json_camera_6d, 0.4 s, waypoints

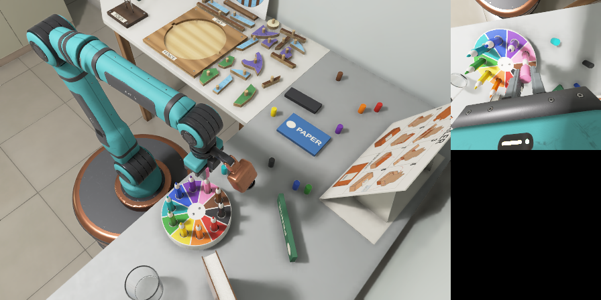R -56 64 984, 1 54 84, 62 -67 42, 20. Base. Camera 1027, -1 -54 -84
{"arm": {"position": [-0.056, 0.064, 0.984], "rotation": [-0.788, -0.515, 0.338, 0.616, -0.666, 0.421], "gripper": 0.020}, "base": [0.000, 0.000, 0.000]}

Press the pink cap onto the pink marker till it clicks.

{"arm": {"position": [-0.056, 0.078, 1.006], "rotation": [-0.788, -0.513, 0.341, 0.616, -0.662, 0.427], "gripper": 0.000}, "base": [0.000, 0.000, 0.000]}
